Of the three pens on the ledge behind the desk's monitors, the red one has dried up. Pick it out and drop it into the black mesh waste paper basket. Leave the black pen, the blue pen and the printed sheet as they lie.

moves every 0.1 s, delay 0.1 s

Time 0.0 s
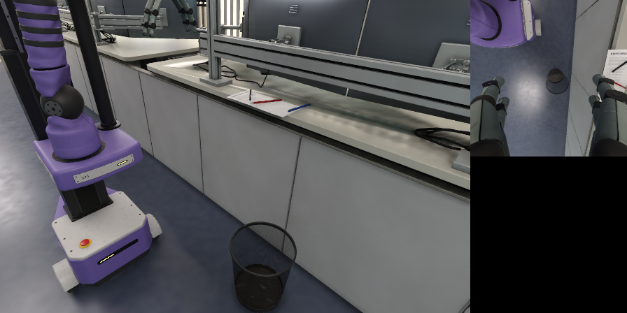C532 R453522469500600500570500572126t518426647i518574647m482574647r482426647e375480447

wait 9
R501501500
R506507501500497498500t500506500i500494500m500494500r500506500
R512514503499494496500t500512500i500489500m500489500r500511500
R518520505498492495500t500511500i500489500m500489500r500511500
R524525507498489493500t500509499i500490499m500490499r500510499
R529528510498487492500t500506500i500489500m500489500r500511500
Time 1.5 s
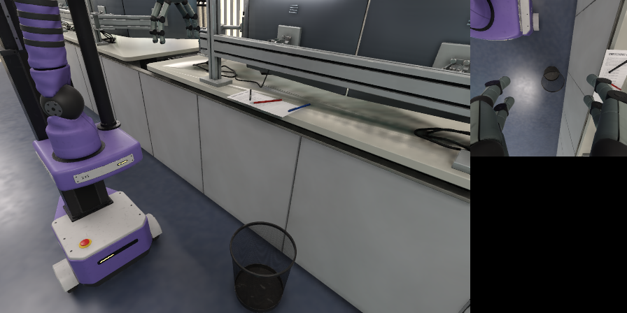C532 R458528471505600499564498577111t518437647i518563647m482563647r482437647e377480447

R532529513498486491500t500505500i500489500m500489500r500511500
R535529515498486490500t500505500i500488500m500488500r500512500
R535527516498486490500t500507500i500489498m500489498r500511498
R536527517498486490500t500508500i500489493m500489493r500511493
R536527518498486490500t500508500i500488487m500488487r500512487
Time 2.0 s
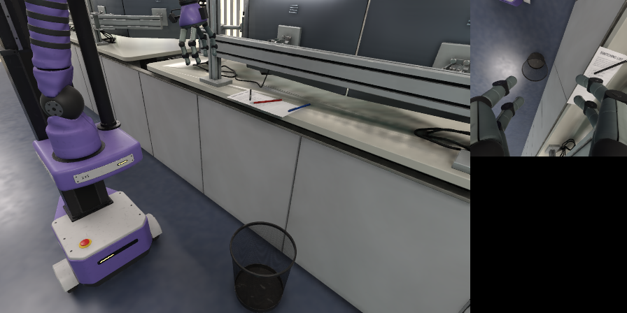C532 R478545479523597499538492592081t518448647i518545646m482545646r482455646e388482449

R536526518498485490500t500509497i500488486m500488486r500512486
R536525518499485490500t500509494i500489491m500489491r500511491
R536525518499486490500t500509491i500496496m500496496r500504496
R536525519498486490500t500510488i500497499m500497499r500503499
R536525520498486490500t500511489i500497499m500497499r500503499
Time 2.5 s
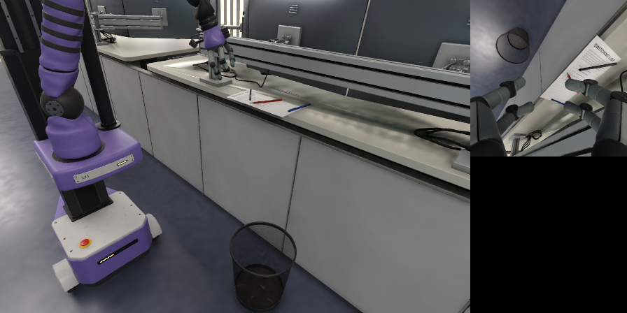C532 R496558488538593503513491599052t518461641i518529631m482529631r482471631e399486451

R536525519498485490500t500509494
R536525518498485490500t500503502i500496499m500496499r500504499
R536526518498486490500t500503503i500487495m500487495r500513495
R533524517498487491500t500497499i500499500m500499500r500501500
R529522515499488492500t500502496i500503501m500503501r500497501
